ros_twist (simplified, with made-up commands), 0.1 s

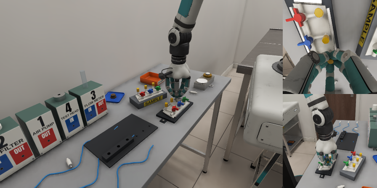R 425 -171 56, -1 0 -100, 28 -96 0, 8, tips 0 -10 148, 11 -3 147, 8 11 147, -7 11 147, -11 -3 147. Camera 191 502 452, 47 -74 -49, -86 -51 -5

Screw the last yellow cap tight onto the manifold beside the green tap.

twist: {linear: {x: 0.004, y: 0.002, z: -0.001}, angular: {x: 0.00, y: 0.01, z: -2.00}}
gripper: {position: 0.000}
thumb: {thumb_x: 0.000, thumb_y: 0.000, thumb_z: 0.000}
index: {index_x: 0.000, index_y: 0.009, index_z: -0.007}
middle: {middle_x: 0.000, middle_y: 0.000, middle_z: 0.000}
ring: {ring_x: 0.000, ring_y: 0.000, ring_z: 0.000}
little: {little_x: 0.000, little_y: 0.000, little_z: 0.000}
